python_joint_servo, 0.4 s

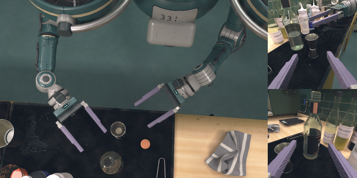R joints 19 50 -19 82 124 -40 104, 475 -219 135, 70 68 -22, 70 -72 -1, 80. L joints 7 10 -29 112 41 -48 153, 378 -61 101, 54 -77 -34, -82 -58 1, 72. Torso joints 629. Camera 556 -75 1015, -27 -3 -96, -8 100 -1
right.servo_j([0.327, 0.868, -0.330, 1.427, 2.159, -0.701, 1.817])
right.gripper.move(0.080)
left.servo_j([0.129, 0.167, -0.505, 1.949, 0.709, -0.837, 2.676])
left.gripper.move(0.072)
torso.move(0.629)

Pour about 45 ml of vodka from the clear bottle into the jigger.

right.servo_j([0.149, 1.010, -0.171, 1.549, 2.266, -0.729, 1.821])
